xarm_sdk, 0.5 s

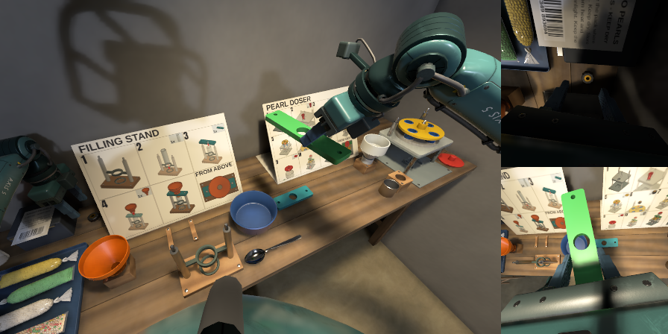R 453 -178 345, 47 29 -83, 50 -86 -1, 47. L 539 467 85, 1 -10 -100, 98 17 -1, 57. Base. Camera 113 -8 578, 74 -7 -67, -10 -99 0
right.set_servo_cartesian([452.5, -177.6, 344.9, -179.1, -33.4, 29.8])
right.set_gripper_position(359)
left.set_servo_cartesian([539.0, 467.1, 84.8, -179.4, 5.7, 100.1])
left.set_gripper_position(441)
base.move(0.0, 0.0, 0.0)

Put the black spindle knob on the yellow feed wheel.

right.set_servo_cartesian([452.3, -177.2, 345.3, -179.1, -33.5, 29.9])
right.set_gripper_position(275)
left.set_servo_cartesian([547.6, 466.7, 76.8, -179.4, 5.7, 100.6])
